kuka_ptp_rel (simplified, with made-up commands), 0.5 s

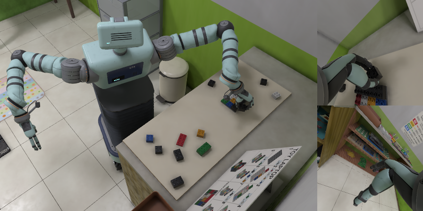R joints -56 50 66 134 107 -63 11, 264 -498 823, 0 0 -100, 100 0 0, 81, tips 13 -10 103, 18 89 104, 3 90 105. L joints 111 102 -93 113 -144 98 -118, 534 456 896, 0 1 -100, -59 -81 -1, 26, tips 13 -20 104, 20 -58 105, 5 -58 105. Torso joints 111. Base. Camera 1049 -216 1892, -55 24 -80, 41 91 0

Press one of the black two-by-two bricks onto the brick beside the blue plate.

R: PTP_REL {A1 0.04, A2 0.15, A3 -0.06, A4 -0.05, A5 -0.08, A6 0.01, A7 0.12}
L: PTP_REL {A1 -2.52, A2 10.13, A3 0.49, A4 7.06, A5 8.47, A6 -18.61, A7 -11.54}
L: GRIP(11.1)
